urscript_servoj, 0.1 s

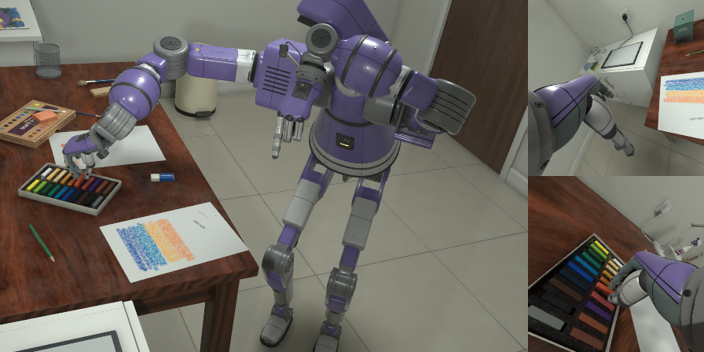R joints -44 105 66 85 56 -88 92, 477 -582 33, -19 -5 -98, 15 -99 3, 6, tips 15 34 125, 24 55 126, 6 55 126, -10 43 57. L joints 153 14 -79 101 -98 100 -94, 481 -57 303, 0 0 -100, -100 0 0, 72, tips 15 12 123, 16 -105 124, 6 -44 74, -10 -40 66. Torso joints 267. Camera 1600 241 941, -81 -24 -53, -36 92 13
servoj([-0.7678, 1.8400, 1.1572, 1.4781, 0.9717, -1.5446, 1.6137]) # right
rq_move(240) # right
set_thumb([0.015, 0.034, 0.125]) # right
set_index([0.024, 0.055, 0.126]) # right
set_middle([0.006, 0.055, 0.126]) # right
set_ring([-0.010, 0.043, 0.057]) # right
servoj([2.6718, 0.2408, -1.3744, 1.7710, -1.7098, 1.7539, -1.6407]) # left
rq_move(64) # left
set_thumb([0.015, 0.012, 0.123]) # left
set_index([0.016, -0.105, 0.124]) # left
set_middle([0.006, -0.044, 0.074]) # left
set_ring([-0.010, -0.040, 0.066]) # left
set_torso([0.267])

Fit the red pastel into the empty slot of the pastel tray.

servoj([-0.7687, 1.8404, 1.1562, 1.4802, 0.9705, -1.5434, 1.6161]) # right
rq_move(237) # right
set_thumb([0.015, 0.033, 0.125]) # right
set_index([0.024, 0.056, 0.126]) # right
set_middle([0.006, 0.056, 0.126]) # right
set_index([0.015, -0.106, 0.124]) # left
set_middle([0.006, -0.043, 0.075]) # left
